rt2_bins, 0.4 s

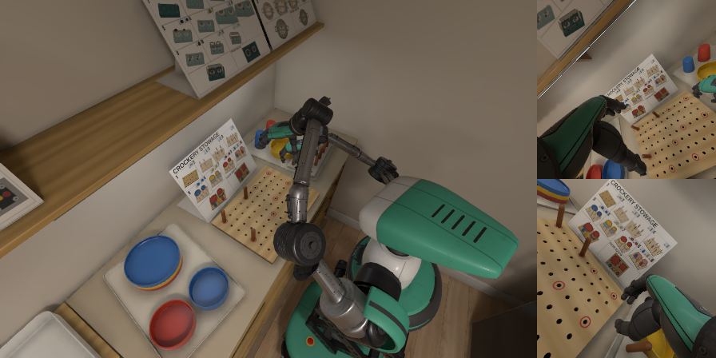R 564 -307 1022, 11 5 -99, 93 36 12, 36, tips 15 21 124, 24 72 125, 6 72 125, -10 40 66, -21 39 60. L 485 -59 1326, 0 0 -100, -100 0 0, 96, tips 15 12 123, 21 -106 124, 4 -106 125, -13 -107 122, -28 -104 102. Base. Camera 190 495 1895, 34 -56 -75, -83 -55 4

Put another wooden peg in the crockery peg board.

0 140 60 123 129 125 127 159 128 128 128 128 128 128 128 128 128 128 128 128 128 128 128 128 128 128 128 128 128 0 128 128 128 128 128 128 128 128 128 128 128 128 128 128 128 128 128 128
